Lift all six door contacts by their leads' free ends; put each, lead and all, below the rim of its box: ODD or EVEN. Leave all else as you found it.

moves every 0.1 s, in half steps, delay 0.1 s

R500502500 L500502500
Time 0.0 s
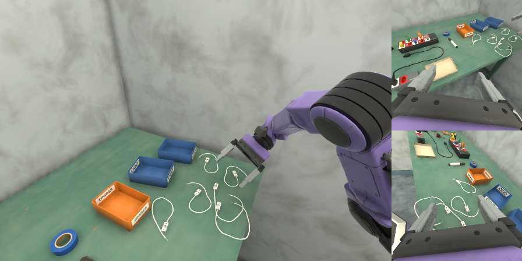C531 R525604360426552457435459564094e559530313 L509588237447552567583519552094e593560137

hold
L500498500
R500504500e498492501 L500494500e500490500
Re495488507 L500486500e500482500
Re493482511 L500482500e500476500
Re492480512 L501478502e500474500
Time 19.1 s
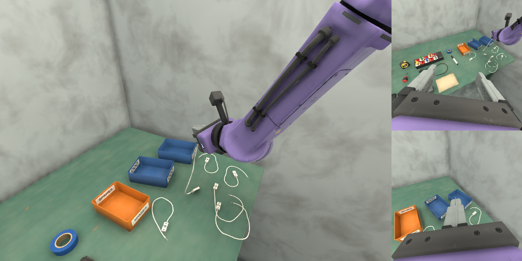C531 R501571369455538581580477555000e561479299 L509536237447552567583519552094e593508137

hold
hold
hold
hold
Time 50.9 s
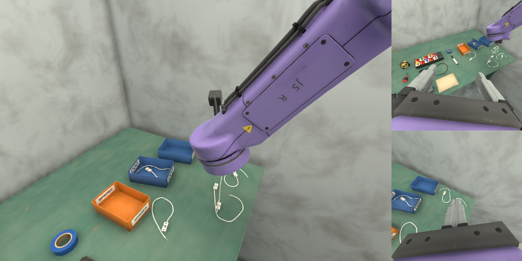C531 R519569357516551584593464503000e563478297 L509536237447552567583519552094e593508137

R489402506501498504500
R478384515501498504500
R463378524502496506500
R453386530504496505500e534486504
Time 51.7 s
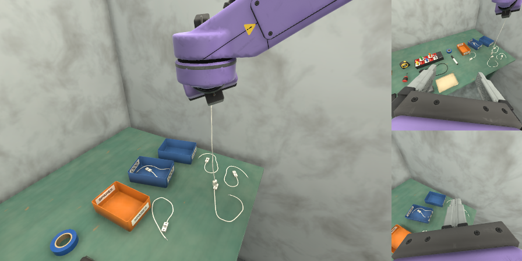C531 R510538362511550586595469506000e574471300 L509536237447552567583519552094e593508137

R392502567502494506500
R387504570502494506500
R386504569502496506500
R387504567502494506500
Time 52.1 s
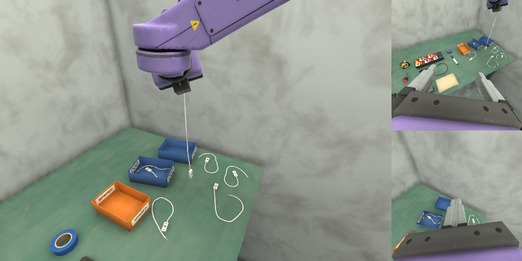C531 R490536373507550587596472508000e561476307 L509536237447552567583519552094e593508137

R393504558503494507500
R398510552502490509500e438562537
R403530542502482512500
R405554538500472516500
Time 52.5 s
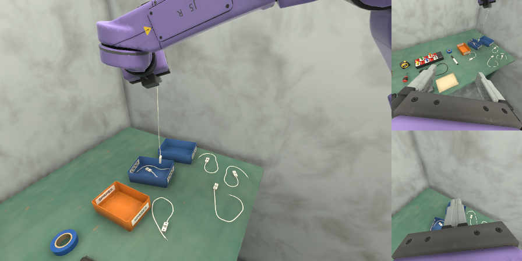C531 R471537384503549587596475511000e548487316 L509536237447552567583519552094e593508137

R404574531499464518500
R402580525496460521500
R407570516494460518500
R414550508494464515500
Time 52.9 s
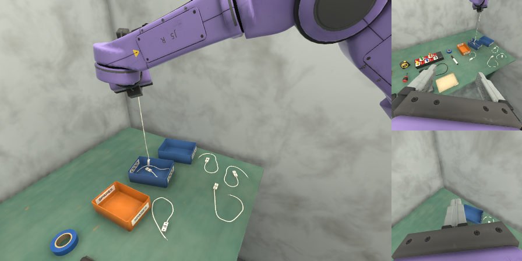C531 R455547390483549586595484528000e541496322 L509536237447552567583519552094e593508137

R415532499493468513500
R417520495494472512500
R431516494494474512500
R449518495493476511500
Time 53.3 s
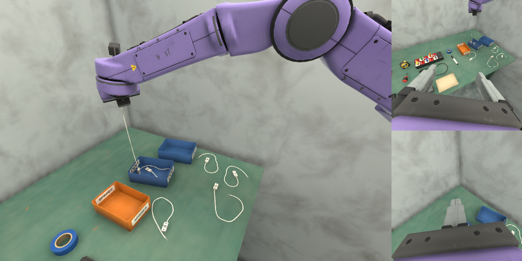C531 R440553391464550579589493546000e538503328 L509536237447552567583519552094e593508137

R461532496495480509500
R465544498495484507500
R471544495
R478532495
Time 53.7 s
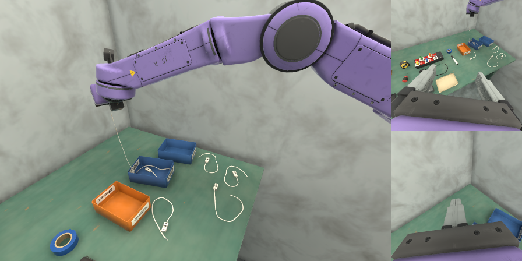C531 R432557390452550572583498556000e536508331 L509536237447552567583519552094e593508137

R493518495
R505508496
hold
R506500498
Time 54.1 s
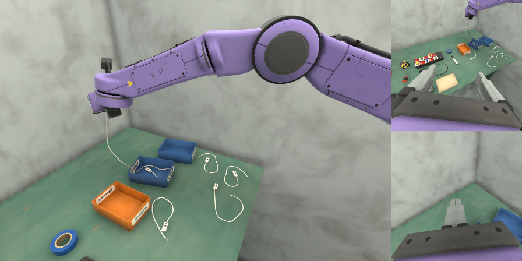C531 R429562390450550571582499558000e535511332 L509536237447552567583519552094e593508137

hold
hold
R500502500
hold
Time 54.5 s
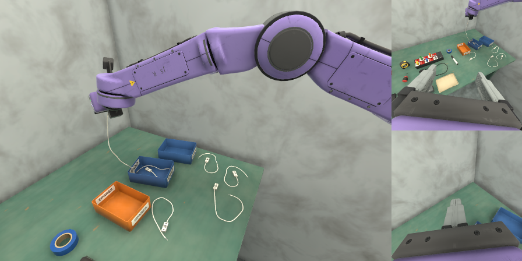C531 R430562389450550571582499558000e535510332 L509536237447552567583519552094e593508137

R509502498500498500500e504484489
R521508494e510470484
R546514486500494500500
R572522478502490499500
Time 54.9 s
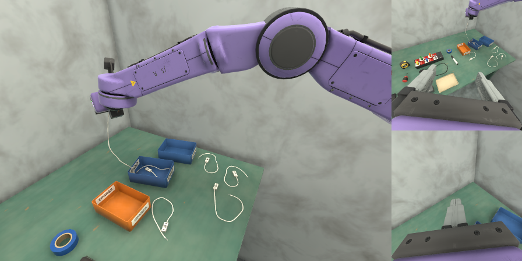C531 R431562389450550571581499559000e536508330 L509536237447552567583519552094e593508137

R598528472502484499500
R615532471503482497500
R623534471500482497500
R624536472502484496500
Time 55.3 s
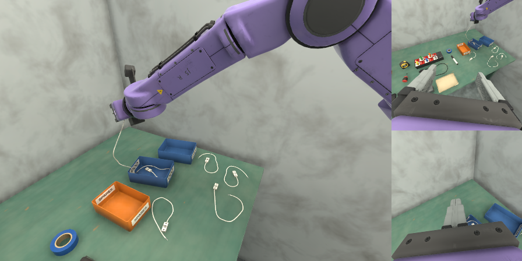C531 R446566385444549567576499565000e542495321 L509536237447552567583519552094e593508137

R624540472500484497500
R623542471500484497500
R619540469500482497500e570444567
R610534468502482499500e565456568
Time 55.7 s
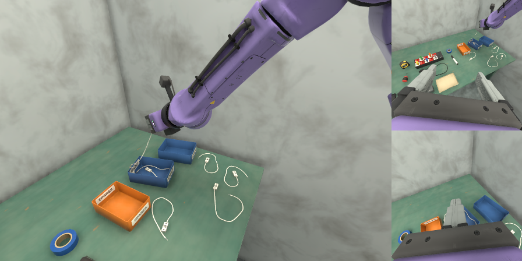C531 R465571381439549562570496571000e552484320 L509536237447552567583519552094e593508137

R589528470502484499500e554470557
R564520477
R536514487502494499500
hold
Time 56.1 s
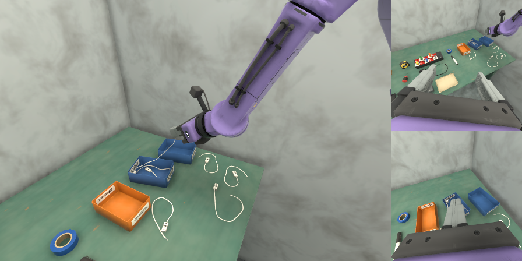C531 R484576375433550556562495578000e561478330 L509536237447552567583519552094e593508137

hold
hold
hold
hold
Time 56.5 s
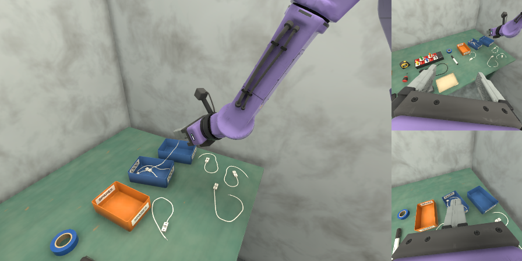C531 R486577375433549555561495579000e562477331 L509536237447552567583519552094e593508137

hold
hold
hold
hold
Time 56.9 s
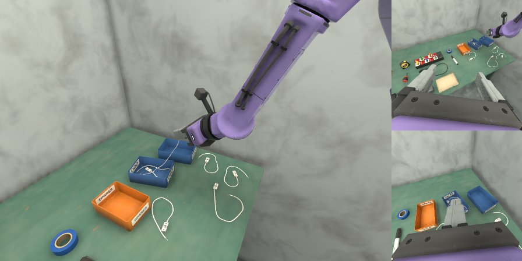C531 R486577375433549555561495579000e562477331 L509536237447552567583519552094e593508137

hold
hold
hold
hold
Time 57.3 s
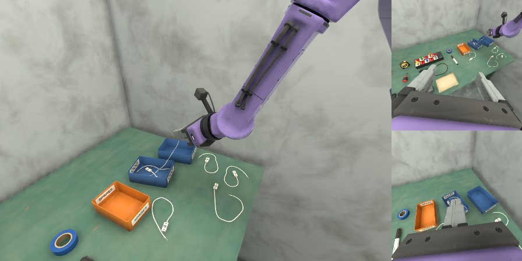C531 R486577375433549555561495579000e562477331 L509536237447552567583519552094e593508137

hold
hold
hold
hold
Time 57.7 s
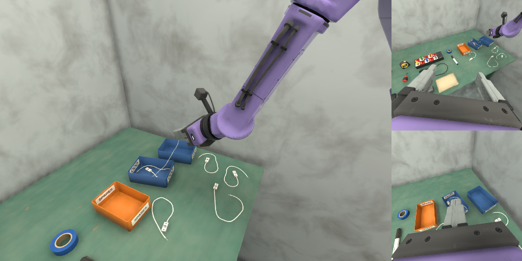C531 R486577375433549555561495579000e562477331 L509536237447552567583519552094e593508137

hold
hold
hold
hold
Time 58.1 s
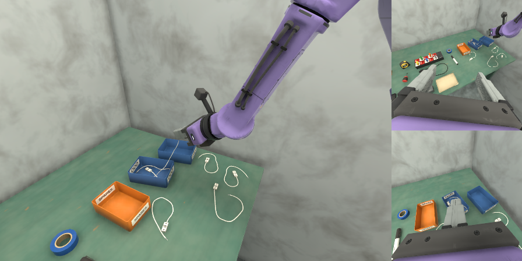C531 R486577375433549555561495579000e562477331 L509536237447552567583519552094e593508137

hold
hold
hold
R493508503500498500500
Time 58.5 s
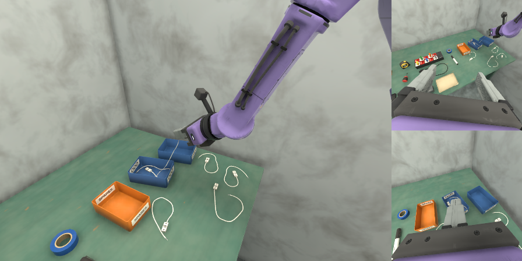C531 R486577375433549555561495579000e562477331 L509536237447552567583519552094e593508137

R482518509499496498500
R462534520496492498500
R444550530496488498500
R426562536495484497500e470558581
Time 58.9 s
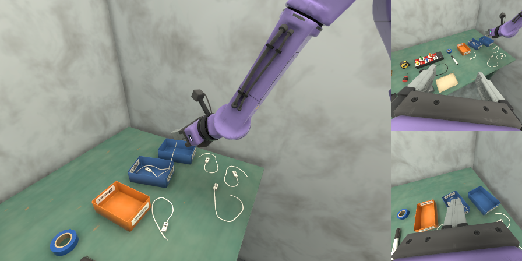C531 R483579376432550554560495580000e560480334 L509536237447552567583519552094e593508137

R419572542496482495500e471572588
R422574553495480494500
R432576565496478495500e497590608
R450574579495478497500
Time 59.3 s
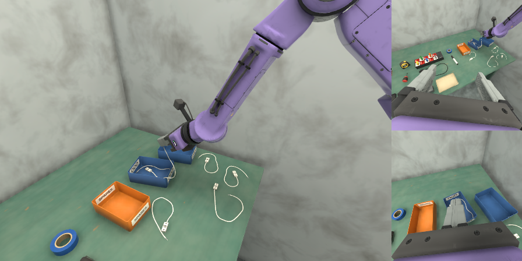C531 R470591383429554545551496586000e553492348 L509536237447552567583519552094e593508137

R465572590495478497500
R465572590495476494500
R454568580497476493500
R430558551497476493500
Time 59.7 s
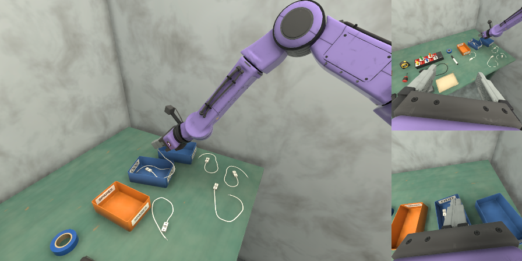C531 R462603397425557534539497592000e556509366 L509536238447552567583519552094e593508136

R409544517497478493500
R404534482497480490500
R422530457496482488500
R479532445494486487500
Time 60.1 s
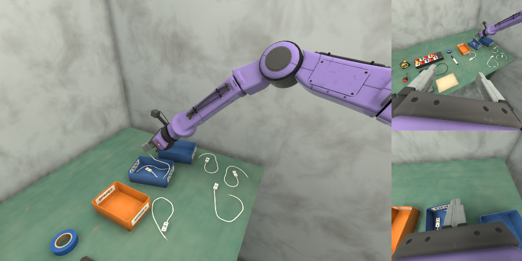C531 R447612403425562523527497596000e552528369 L509536238447552567583519552094e593508137

R533536445493492488500
R551550461493496488500
R536564481494498489500
R512566493495498491500
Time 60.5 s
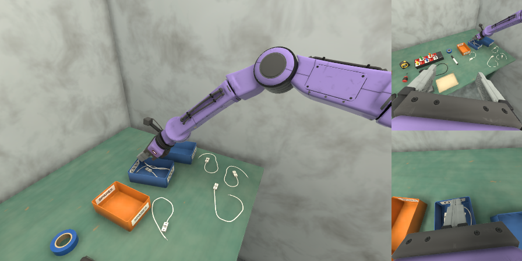C531 R447617395428568517521498598000e550528367 L509536237447552567583519552094e593508137

R502554499497498493500
R497530500
R500512500
hold
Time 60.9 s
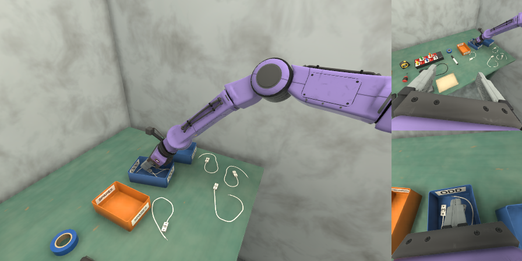C531 R450628393432572514519500598000e549535366 L509536237447552567583519552094e593508137

hold
hold
hold
hold
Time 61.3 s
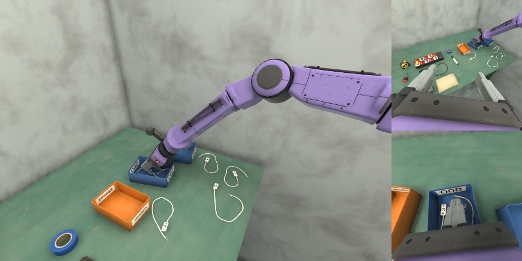C531 R450627393432572514519500598000e549535366 L509536237447552567583519552094e593508137

hold
hold
hold
hold
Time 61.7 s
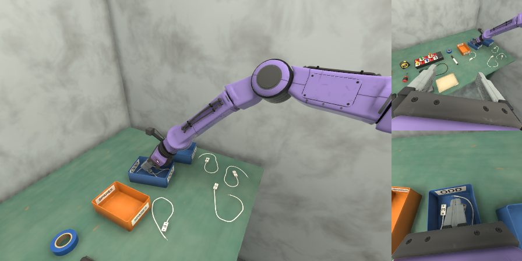C531 R450627393432572514519500598000e549535366 L509536237447552567583519552094e593508137

hold
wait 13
R500502500500500500520
hold
hold
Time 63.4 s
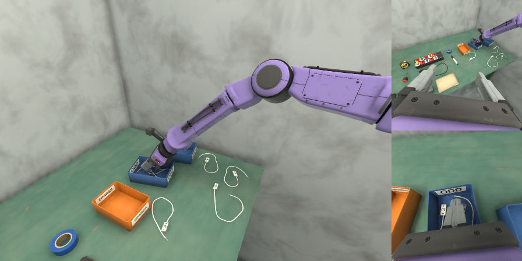C531 R450628393432572514519500598005e549535366 L509536237447552567583519552094e593508137

hold
hold
R504496499
R512488498
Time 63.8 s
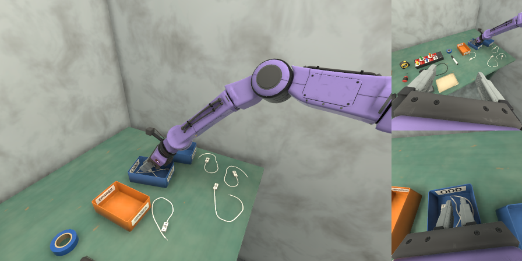C531 R450628393432572514519500598020e549535366 L509536237447552567583519552094e593508137

R529470495
R547452491
R567438485
R585432481
